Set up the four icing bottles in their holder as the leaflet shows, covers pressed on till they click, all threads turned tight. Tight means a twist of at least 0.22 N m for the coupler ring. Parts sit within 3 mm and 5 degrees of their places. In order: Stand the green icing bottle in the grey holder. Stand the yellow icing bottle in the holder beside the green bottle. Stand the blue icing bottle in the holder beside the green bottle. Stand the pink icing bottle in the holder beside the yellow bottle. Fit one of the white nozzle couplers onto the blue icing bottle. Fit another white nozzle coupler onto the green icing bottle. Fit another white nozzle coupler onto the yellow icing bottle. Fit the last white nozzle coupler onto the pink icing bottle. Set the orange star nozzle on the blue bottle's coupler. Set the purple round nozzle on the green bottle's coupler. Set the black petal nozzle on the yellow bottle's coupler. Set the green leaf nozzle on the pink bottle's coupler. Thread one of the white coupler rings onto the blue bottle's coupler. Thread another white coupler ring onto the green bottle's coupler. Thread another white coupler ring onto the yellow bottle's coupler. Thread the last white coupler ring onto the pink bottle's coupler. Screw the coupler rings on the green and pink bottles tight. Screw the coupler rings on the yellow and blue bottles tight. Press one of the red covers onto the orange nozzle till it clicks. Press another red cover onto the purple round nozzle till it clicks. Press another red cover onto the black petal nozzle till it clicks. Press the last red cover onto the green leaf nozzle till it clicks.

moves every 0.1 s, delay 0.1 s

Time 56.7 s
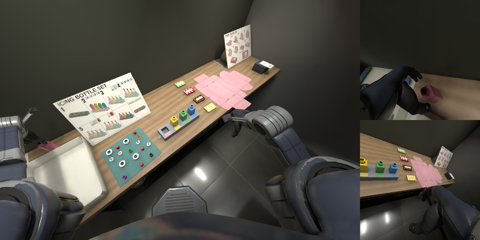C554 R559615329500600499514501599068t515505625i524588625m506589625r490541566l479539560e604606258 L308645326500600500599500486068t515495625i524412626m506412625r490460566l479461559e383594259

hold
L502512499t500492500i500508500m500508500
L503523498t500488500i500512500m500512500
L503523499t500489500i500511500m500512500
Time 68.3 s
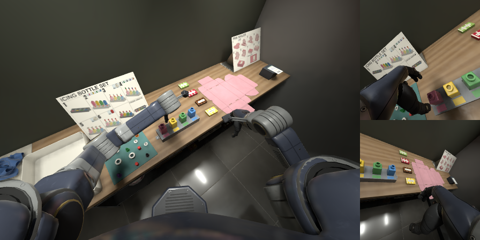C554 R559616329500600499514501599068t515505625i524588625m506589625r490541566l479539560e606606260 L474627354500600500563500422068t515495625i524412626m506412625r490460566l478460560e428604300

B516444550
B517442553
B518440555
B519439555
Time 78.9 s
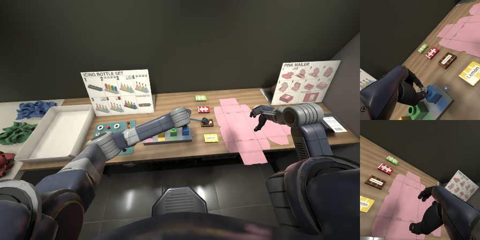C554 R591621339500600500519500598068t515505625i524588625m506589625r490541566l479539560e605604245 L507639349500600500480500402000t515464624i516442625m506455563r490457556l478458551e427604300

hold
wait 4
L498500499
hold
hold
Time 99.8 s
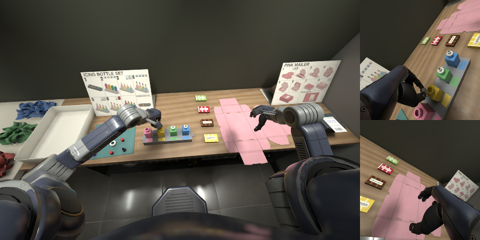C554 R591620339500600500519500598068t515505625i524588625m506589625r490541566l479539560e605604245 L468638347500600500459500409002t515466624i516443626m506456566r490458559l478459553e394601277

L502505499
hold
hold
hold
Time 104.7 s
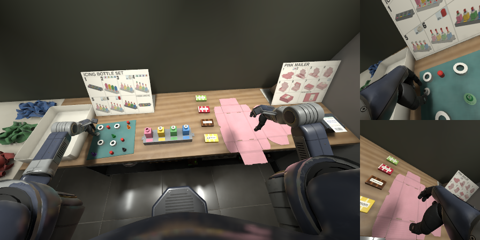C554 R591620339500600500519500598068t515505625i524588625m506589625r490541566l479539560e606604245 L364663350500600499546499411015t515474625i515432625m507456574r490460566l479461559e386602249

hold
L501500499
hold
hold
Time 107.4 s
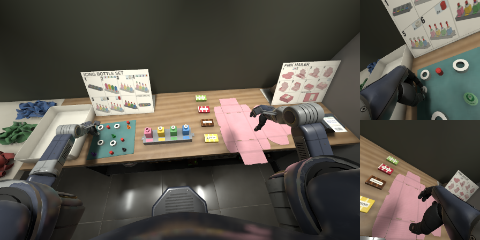C554 R591620339500600500519500598068t515505625i524588625m506589625r490541566l479539560e606604246 L364667350500600500547500412002t515465625i516440626m507456574r490460566l479461559e388603250

Lt500497499i500503499
Lt501493497i501507497m500500499r500500499l500500499
Lt501489496i502511496m500500497r500500497l500500497
Lt501488496i502511496l501500497
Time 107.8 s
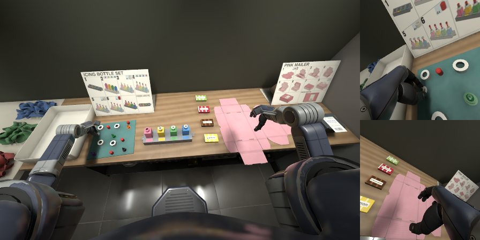C554 R591620339500600500519500598068t515505625i524588625m506589625r490541566l479539560e606604246 L364667350500600500547500412000t515464625i516442625m507456573r490460565l478461559e388603250

Lm500500497r500500497
L501497499m500500497r500500497l501499498
L503488499m500500497l500499498
L506479499500501500500t501488496m500500497r500500497l500500498e495493496
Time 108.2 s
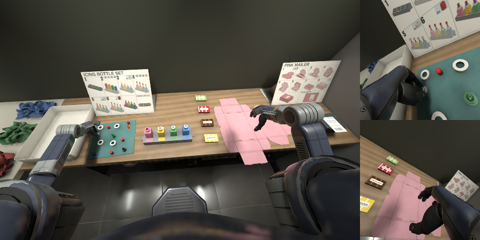C554 R591620339500600500519500598068t515505625i524588625m506589625r490541566l479539560e606604246 L364666350500600500547500412000t515464624i516442625m507456569r490460561l479460555e388603249

L518472498500502500500m500500497l500500498e495493494
L532469497500503500500m500500497r500499497l500499498e498497493
L540471496500503500500e500501494
L544475497500503500500m500500497r500499498l500499498e502503498
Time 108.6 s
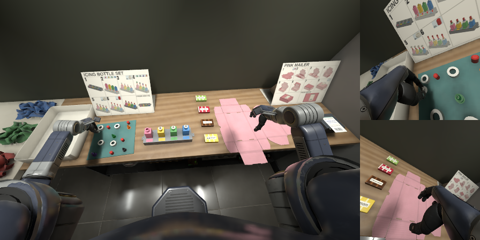C554 R591620339500600500519500598068t515505625i524588625m506589625r490541566l479539560e606604245 L374654349500600500544500410000t515463624i516442625m507456566r490459558l478459553e387602246

L546480497500503500500e503504502
L547483497500503499500e504504505
L547485497499503499500m500499499r500499499e504504507
L547486496499503500500e504504511
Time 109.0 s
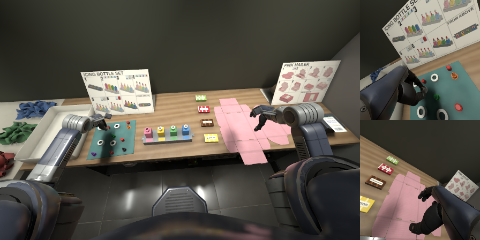C554 R591620339500600500519500598068t515505625i524588625m506589625r490541566l479539560e605604245 L394645348500600500540501408000t515463624i516442625m507456563r490459557l478459551e388604247

L548488496500503500500e505505513
L549489496500503500500e506506516
L549490497500503500500e507505519
L549491497500503499500e508505522
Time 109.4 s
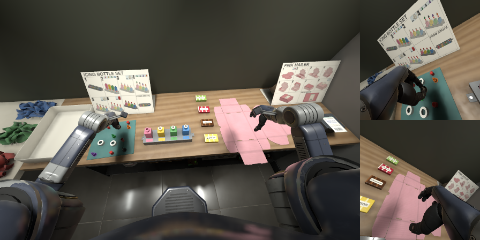C554 R591620339500600500519500598068t515505625i524588625m506589625r490541566l479539560e605604246 L413640347499600500536500407000t515463624i516442625m507455563r490458556l478459551e390606252

L548492496500503499500e510505524
L548494496500503500500e512505527
L546496496500503500500e513504527
L542498496499503500500e514503525
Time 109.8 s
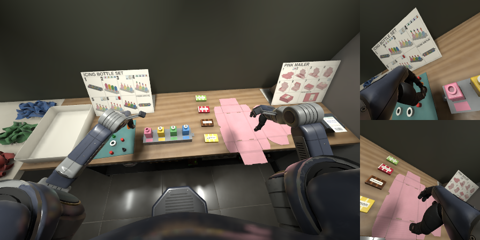C554 R591620339500600500519500598068t515505625i524588625m506589625r490541566l479539560e605604246 L438637345500600500531500405000t515463624i516442625m507455563r490458556l478459551e396608265

L532502497e513503519
L521505498500501500500e509503511
L511506498500501499500
L503504499
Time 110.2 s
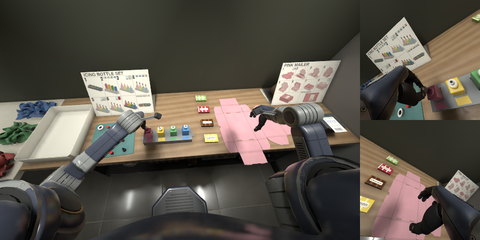C554 R591621339500600500519500598068t515505625i524588625m506589625r490541566l479539560e605604245 L450638344499600500529500404000t515463624i516442625m507455563r490458556l478459551e400610270

hold
hold
L499500499
hold
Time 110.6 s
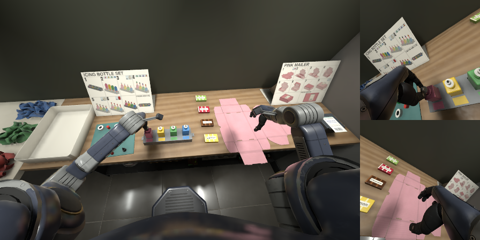C554 R591620339500600500519500598068t515505625i524588625m506589625r490541566l479539560e605604245 L451639345500600500529500404000t515463624i516442625m507455563r490458556l478459551e400610270

hold
hold
hold
hold
L499500499
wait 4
L499500499
L499502499
L499504499
L499505499
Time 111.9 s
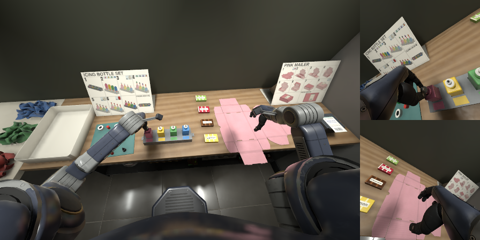C554 R591620339500600500519500598068t515505625i524588625m506589625r490541566l479539560e605604245 L450640345500600500529500404000t515463624i516442625m507455563r490458556l478459551e400610269

L499505499
L499505498501500501500
L500504498
L500502499t502489496r499499499
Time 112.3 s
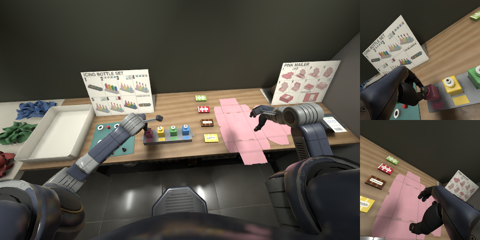C554 R591620339500600500519500598068t515505625i524588625m506589625r490541566l479539560e605604245 L450643345499600500529500404000t515463624i516442625m507455563r490458556l478459551e400611268

hold
hold
L499499499t501491497i501509497
L499498499t500497499i500503499
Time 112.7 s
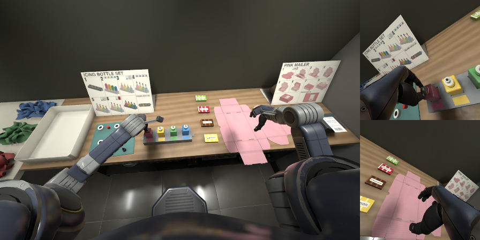C554 R591620339500600500519500598068t515505625i524588625m506589625r490541566l479539560e605604245 L450643345499600500529501404000t516464624i516442625m507455563r489457556l478459551e400611268

Lt500501500i500499500
L500498499t500502500i500498500
L500497499t500503500i500497500
L499495499500501499500t500504500i500496500
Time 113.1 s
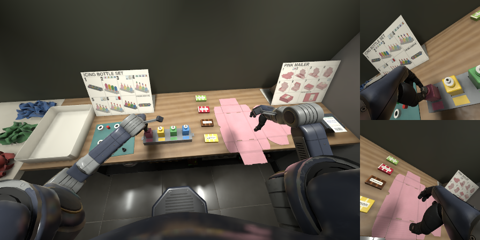C554 R591620339500600500519500598068t515505625i524588625m506589625r490541566l479539560e605604245 L450642345499600500529501404003t515466624i516440625m507455563r489457556l478459551e400611268

L495490501500503500500t500510500i499491500m500500502r500501502l500501501
L489487504500506500500m500501507r501502506l501502505
L478493509500511500500m500500506r500501505l500501504
L466500514500515500500m499500506r500501503l500501503e476483486
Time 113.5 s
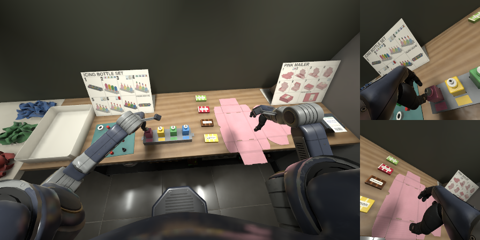C554 R591620339500600500519500598068t515505625i524588625m506589625r490541566l479539560e605604245 L448639346500600500524500403015t515474624i515432625m507456565r490459558l478460552e398609268

L461505517500517499500m499499503r500502503l500500502
L461509517500517499500r500502504
L463512516500517500500m500500502l501500502
L464515516500517500500
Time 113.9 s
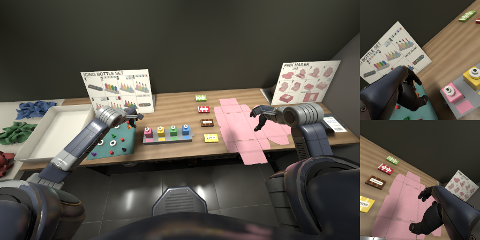C554 R591620339500600500519500598068t515505625i524588625m506589625r490541566l479539560e606604245 L431641354500600499496499400018t515476624i515430625m506455571r490461564l478460557e387600262

L465518515501517500500r500499501l500500502
L467521514501517500500m500500502r500499501l500500502
L472525512501517500500r500499501
L479527510501517499500
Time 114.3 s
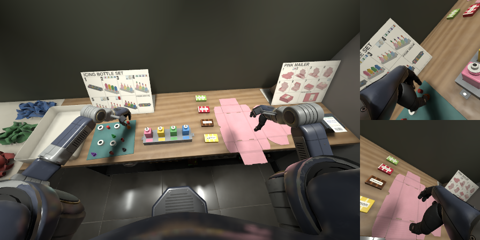C554 R591620339500600500519500598068t515505625i524588625m506589625r490541566l479539560e605604245 L417649360500600500473499404018t515476624i515430625m506456573r490460565l478461559e384596262

L487523505501515500500m500501501
L495518501500511500500
L499511499500506500500
L500506499
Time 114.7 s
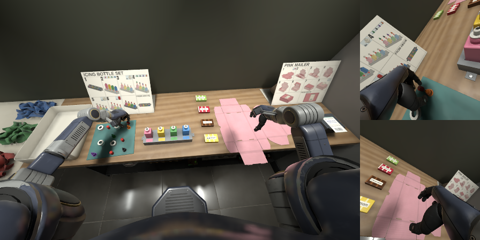C554 R591620339500600500519500598068t515505625i524588625m506589625r490541566l479539560e606604245 L411660364500600500452500412018t515476624i515430625m506457574r490460566l478461559e387597266

hold
hold
hold
L501510499e501501502
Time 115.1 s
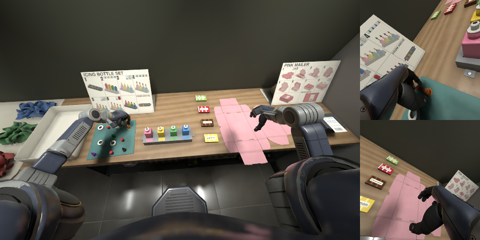C554 R591620339500600500519500598068t515505625i524588625m506589625r490541566l479539560e605604245 L411661364500600500452500412018t515476624i515430625m506457574r490460566l478461559e387598266

L502519498
L501519498
L500514499
L500507499
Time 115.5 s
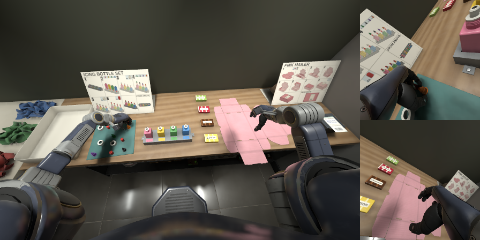C554 R591620339500600500519500598068t515505625i524588625m506589625r490541566l479539560e606604245 L411669363500600500452500412018t515476624i515430625m506457574r490460566l478461559e389600267

hold
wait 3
L501499500
hold
hold
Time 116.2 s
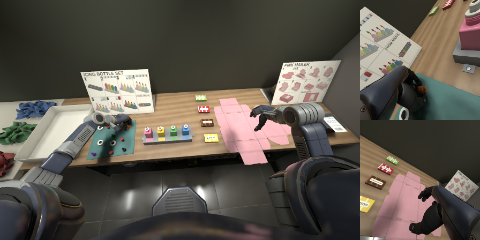C554 R591620339500600500519500598068t515505625i524588625m506589625r490541566l479539560e606604245 L411669364500600500452500412018t515476624i515430625m506457574r490460566l478461559e389600267

hold
Lt500492500i500508500
L500500499t500498500i500504500
Lt500494499i501506499m500500499r500500499l501500499
Lt500496500i501506500m500499500r500500501l501500500
